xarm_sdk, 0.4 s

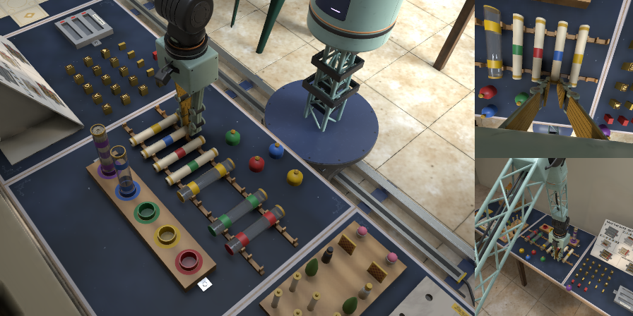R 752 88 36, -1 0 -100, -1 -100 0, 20. Base. Camera 1202 711 896, -43 -43 -79, -75 66 5
arm.set_servo_cartesian([752.1, 87.8, 35.9, -179.9, 0.3, -0.3])
arm.set_gripper_position(95)
base.move(0.0, 0.0, 0.0)

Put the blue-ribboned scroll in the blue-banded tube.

arm.set_servo_cartesian([753.2, 87.4, 69.5, -181.7, 1.0, 1.4])
arm.set_gripper_position(51)
base.move(0.1, 0.0, 0.0)
